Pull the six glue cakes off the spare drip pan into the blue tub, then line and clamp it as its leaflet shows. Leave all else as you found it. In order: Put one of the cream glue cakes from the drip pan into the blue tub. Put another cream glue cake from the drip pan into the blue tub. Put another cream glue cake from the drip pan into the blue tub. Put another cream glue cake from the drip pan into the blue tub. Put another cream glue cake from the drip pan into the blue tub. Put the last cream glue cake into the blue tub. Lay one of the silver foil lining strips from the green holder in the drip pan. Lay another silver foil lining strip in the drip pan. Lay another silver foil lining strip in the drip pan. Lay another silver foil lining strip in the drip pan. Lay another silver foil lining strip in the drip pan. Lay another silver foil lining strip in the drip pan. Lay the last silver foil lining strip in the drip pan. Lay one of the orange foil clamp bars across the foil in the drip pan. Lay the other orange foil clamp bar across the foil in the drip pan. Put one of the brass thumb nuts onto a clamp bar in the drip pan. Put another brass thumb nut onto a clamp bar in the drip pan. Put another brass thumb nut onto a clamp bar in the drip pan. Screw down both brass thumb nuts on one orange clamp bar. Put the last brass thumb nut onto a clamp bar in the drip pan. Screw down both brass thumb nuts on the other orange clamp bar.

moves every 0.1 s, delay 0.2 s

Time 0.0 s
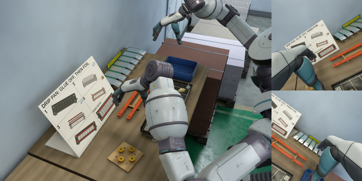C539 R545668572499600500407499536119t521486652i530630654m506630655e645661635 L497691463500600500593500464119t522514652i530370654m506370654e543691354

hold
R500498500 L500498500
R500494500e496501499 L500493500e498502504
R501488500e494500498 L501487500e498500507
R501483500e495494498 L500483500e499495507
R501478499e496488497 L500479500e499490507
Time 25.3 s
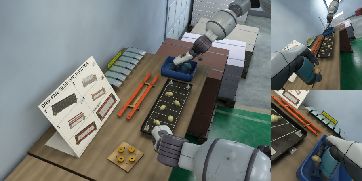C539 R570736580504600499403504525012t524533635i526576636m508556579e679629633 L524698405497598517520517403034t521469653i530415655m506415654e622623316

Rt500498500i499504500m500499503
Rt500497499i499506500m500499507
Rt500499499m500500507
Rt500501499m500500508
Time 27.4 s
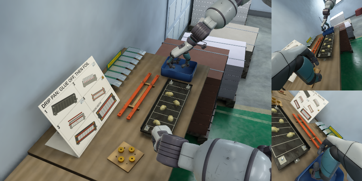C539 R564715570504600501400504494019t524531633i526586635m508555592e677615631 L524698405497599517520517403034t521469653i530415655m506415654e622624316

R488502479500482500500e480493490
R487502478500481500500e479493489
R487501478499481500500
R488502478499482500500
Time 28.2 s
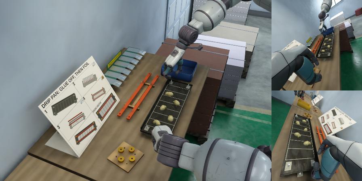C539 R553716551503600502419504442019t524531633i526586635m508555592e660614622 L524698405497599517520517403034t521469653i530415655m506415654e622624316

R488502478499482500500e480521489
R488502478500482500500e479518487
R488501478500481500500e478518485
R488502478499481500500e478519484
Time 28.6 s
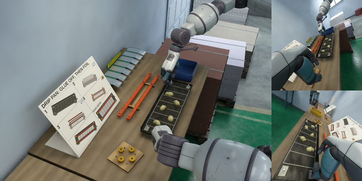C539 R548716542502600503438504421019t524531633i526586635m508555592e651623618 L524698405497599517520517403034t521469653i530415655m506415654e621624316

R488502478500482500500
R488502478500482500500
R488501480500483500500
R493502488500489500500
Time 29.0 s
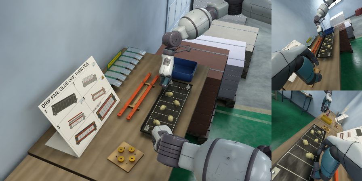C539 R542717532501600503463504407019t524531633i526586635m508555592e642631611 L524698405497599517520517403034t521469653i530415655m506415654e622624316

hold
R500499500
hold
R500500500
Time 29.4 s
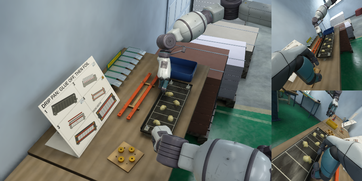C539 R540718528501600503476503403019t524531633i526586635m508555592e636635606 L524698405497598517520517403034t521469653i530415655m506415654e621623316

hold
hold
R510510496e503500503
R520520493e507503506
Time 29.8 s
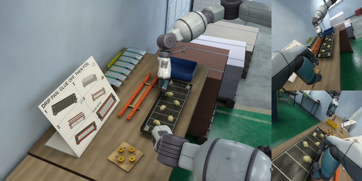C539 R540718528501600503476503403019t524531633i526586635m508555592e636635606 L524698405497598517520517403034t521469653i530415655m506415654e622623316

R517524495e505509504
R508522498e502511501
R502519499
R500513500
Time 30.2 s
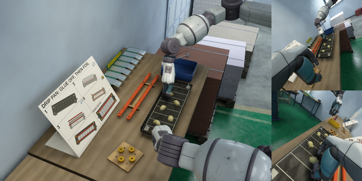C539 R546725526501600504476504403019t524531633i526586635m508555592e637637607 L524698405497598517520517403034t521469653i530415655m506415654e622623316

R500506500
hold
Ri499501502
Rt500502500i499500502
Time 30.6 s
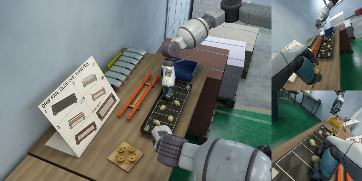C539 R546729525501600503475503403019t524531633i526585634m508555592e637640607 L524698405497598517520517403034t521469653i530415655m506415654e622623316

Rt500505500i500497502
Ri500496501
hold
Rt500498500i500496501
Ri500496501
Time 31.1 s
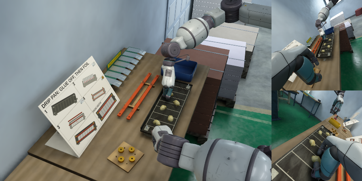C539 R546729525501600503475503403016t524533634i526583634m508555592e637640607 L524698405497598517520517403034t521469653i530415655m506415654e622624316

hold
Ri500496501
Ri500496501
Ri500499501
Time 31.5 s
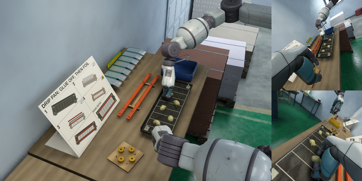C539 R546729525501600503475503403015t524531634i526579634m508555592e637640607 L524698405497598517520517403034t521469653i530415655m506415654e622624316

Rt501506498i501497499m500500499
Rt502513495i502490495m500500496
Rt502519492i503484492
Rm500500496
Rt502519492i503481491m500500496
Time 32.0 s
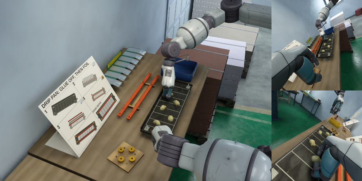C539 R546729525501600503475503403013t524533633i527578634m509555590e637640607 L524698405497598517520517403034t521469653i530415655m506415654e622624316

Rm500500496
Rm500500496
Rm500500496
hold
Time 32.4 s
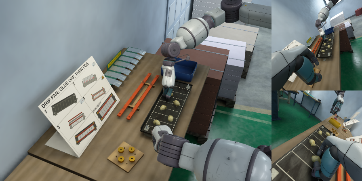C539 R546729525501600503475503403012t524534634i526578635m509555585e637640607 L524698405497598517520517403034t521469653i530415655m506415654e622624316

Rt502517492i503483492m500500496
R501502503498500500500t502514494i503485494
R501501506495500501500t501512495i502487495m500501497
R501501507494500501500t501510495i502489495
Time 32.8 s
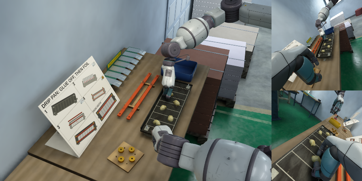C539 R546729525501600503475503403012t524534634i526578635m509555580e637640607 L524698405497598517520517403034t521469653i530415655m506415654e622624316

R502501507494500501500t501508496i502489495
R501501507494500502500t501507497i502489495
R501500507494500502500t501505498i502489495
hold
